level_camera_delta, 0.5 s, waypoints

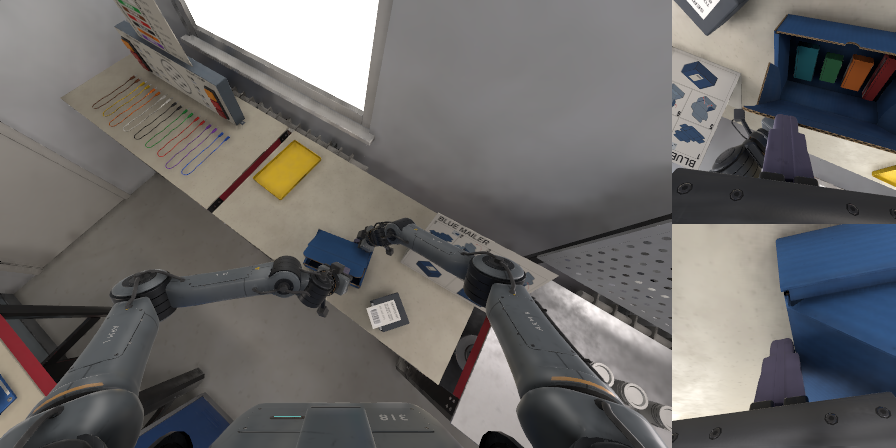R 94 934 280, -37 92 16, -38 0 -92, 0. L 30 747 119, 40 85 33, -85 22 48, 0. Base. Head 0 69. Camera 1004, 0 93 36, 100 0 0

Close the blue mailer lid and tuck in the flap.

R499500497500500500500 L492535483514497498500 B500500500
